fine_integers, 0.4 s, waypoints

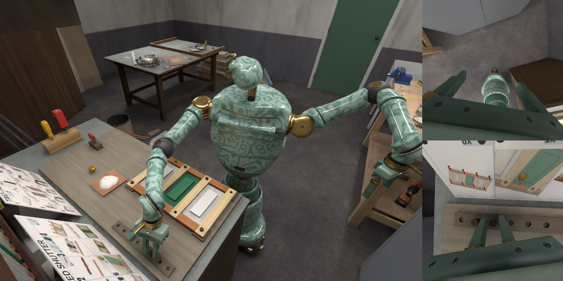R 714 -194 56, 34 1 -94, 1 -100 0, 27. L 283 538 217, 0 0 -100, 70 -71 0, 110. Base. Camera 978 119 827, -75 -26 -61, -34 94 1
71396,-19384,5556,-30913,-70,-5339,2691,28283,53766,21739,29026,11894,-8,11000,0,0,0

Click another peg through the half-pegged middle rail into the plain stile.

71367,-19352,5558,-30908,-70,-5352,591,28272,53739,21837,29034,11912,72,11000,-9,-28,-3
